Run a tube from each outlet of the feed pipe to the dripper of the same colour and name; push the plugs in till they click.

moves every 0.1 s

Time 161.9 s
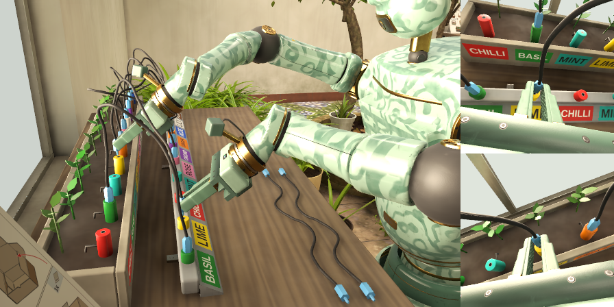C522 R439573452423564498498500600013e520527512 L479586407423564499498500600014e562544348

R501503500 L501504500
R501504500 L501505500
R501506500500500499500 L501506500
R501509500 L501508500500500499500
R501512500500500498500e499503497 L501512500500500498500
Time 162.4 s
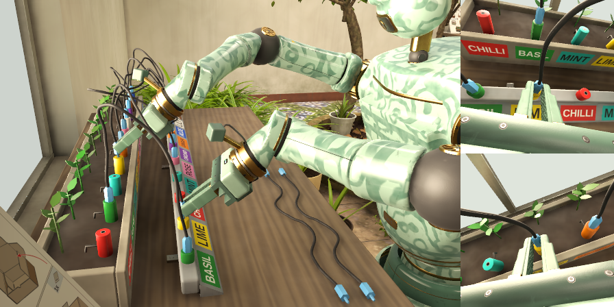C522 R439575452423564498498500600013e520529512 L480588407423564499498500600014e562546348

R501516500500500497500 L500515500500500497500
R501518500500500496500 L500518500500500495500
R501521499501500494500 L500520500500500494500
R501523499 L500522500
R500523499 L500519500500500494500
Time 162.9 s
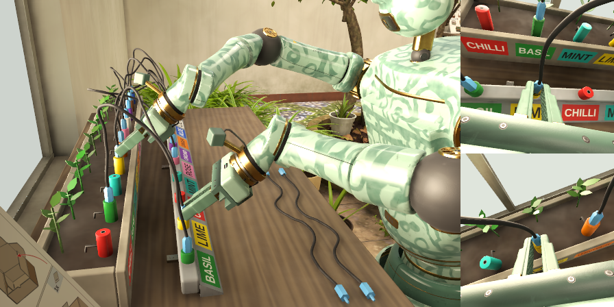C522 R439577452423564499498500600014e520529511 L480590407423563498498500600014e562548348

hold
R499516500500500495500 L500516500500501494500
R499509500500500497500 L500510500500501496500
R499503500500500498500 L500504500500500498500
R498498500500500500500 L500499500500500500500
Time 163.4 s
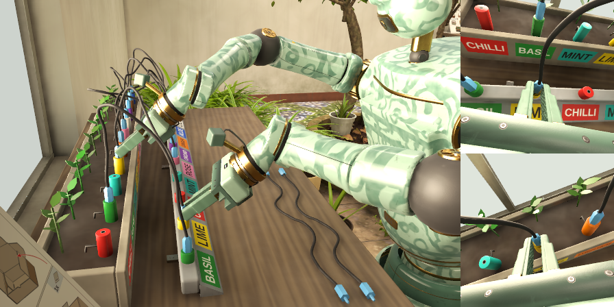C522 R439578452424565499499500600013e520529512 L480590406423564499498500600014e562548348

R499495500 L500497501
R499495500499500501500
hold
R499495500
hold
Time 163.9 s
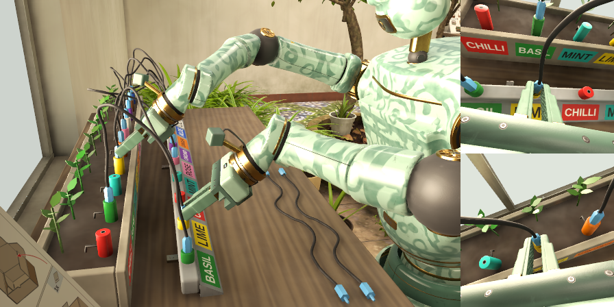C522 R439578452424565499499500600013e520529512 L480590406423564499498500600014e562547348

R499495500500500502523 L500497500500500501523
hold
hold
hold
hold
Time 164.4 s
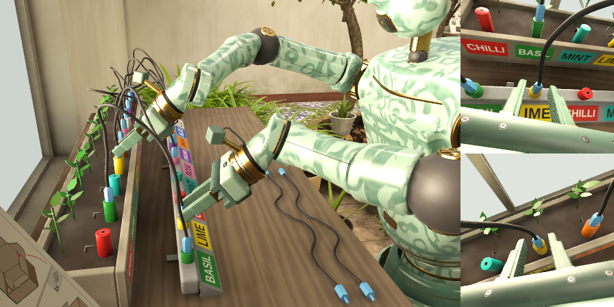C522 R439576452423564499499500600036e520528512 L479589406423564499498500600037e562547348

L501500501
hold
hold
hold
R511493502 L505493500
R524485504500499499500 L509486500500501499500
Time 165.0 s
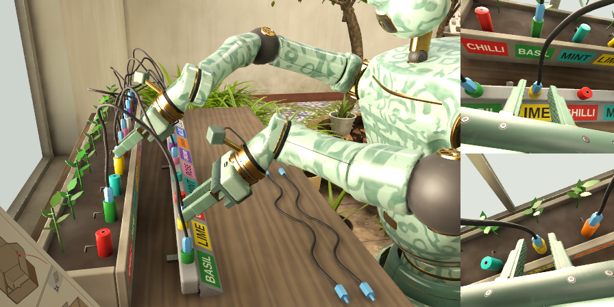C522 R440576452423564499498500600036e520527513 L480589407423564499498500600037e562547347

R537480506502498499500e510472518 L515482500499502498500e506485497
R546482507504497497500e513468518 L518483501497502497500e507484495
R553486508505496496500 L520485501496503496500e507485496
R555492509506494494500 L521488502495505494500e507484497
R553497508509492492500 L522492503493507492500
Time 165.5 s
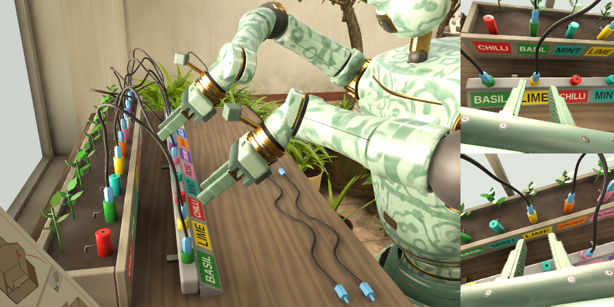C522 R464568456427568497491494599036e527512524 L489580407427569500505505600037e566539345

R548499507511490491500 L520495503491508490500
R538500505512489490500 L516497503491509489500
R527500503512489490500 L512498503491509489500
R519501502512489490500 L509499502490509489500
R513501501512488490500 L507499502490509489500
